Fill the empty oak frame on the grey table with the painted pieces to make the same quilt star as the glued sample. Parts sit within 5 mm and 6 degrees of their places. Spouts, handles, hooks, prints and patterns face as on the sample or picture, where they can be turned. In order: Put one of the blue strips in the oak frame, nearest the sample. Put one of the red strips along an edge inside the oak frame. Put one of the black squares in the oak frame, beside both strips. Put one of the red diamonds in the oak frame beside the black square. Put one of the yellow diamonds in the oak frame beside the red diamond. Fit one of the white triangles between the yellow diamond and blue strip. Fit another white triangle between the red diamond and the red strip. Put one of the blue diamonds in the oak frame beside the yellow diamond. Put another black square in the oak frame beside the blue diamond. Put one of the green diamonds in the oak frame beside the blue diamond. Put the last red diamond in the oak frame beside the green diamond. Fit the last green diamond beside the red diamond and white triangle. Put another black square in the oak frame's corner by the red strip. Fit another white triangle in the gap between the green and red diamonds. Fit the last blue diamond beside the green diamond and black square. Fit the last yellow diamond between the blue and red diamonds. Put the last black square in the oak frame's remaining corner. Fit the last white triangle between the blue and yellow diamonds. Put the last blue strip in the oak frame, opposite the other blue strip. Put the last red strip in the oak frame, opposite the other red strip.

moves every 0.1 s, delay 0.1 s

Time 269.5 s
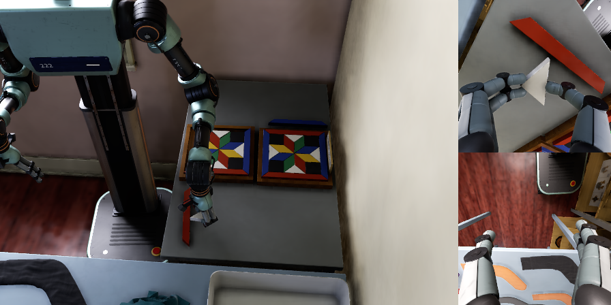C548 R323805496500600500600500501126t500425646i512574647m488574647e320764573 L473833479500600500436500576027t500524629i512480631m488481631e475761560

L464500557501466500500i500505498
L468502550500470500500m500505498
L474503541500476500500
L481503530500482500500
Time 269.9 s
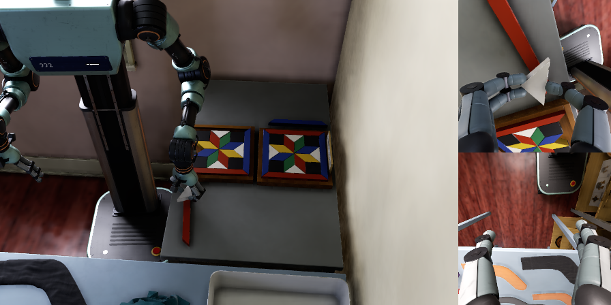C548 R323805496500600500600500501126t500425646i512574647m488574647e320764573 L460833501500600499409501542026t500524629i512480631m488481631e465758580

L489502518501489501500
L495501509501494501500
L498500503
hold
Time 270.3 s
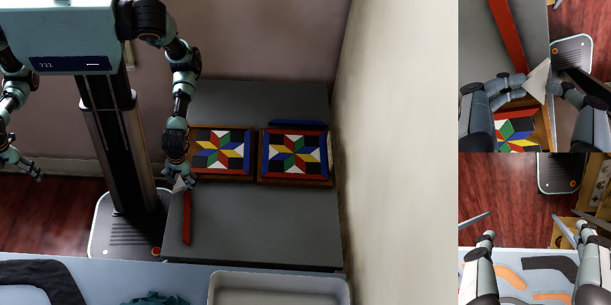C548 R323805496500600500600500501126t500425646i512574647m488574647e320764573 L455834507500600500404500528026t500524629i512480631m488481631e462757584

hold
B499500501
B491502509
B477504524
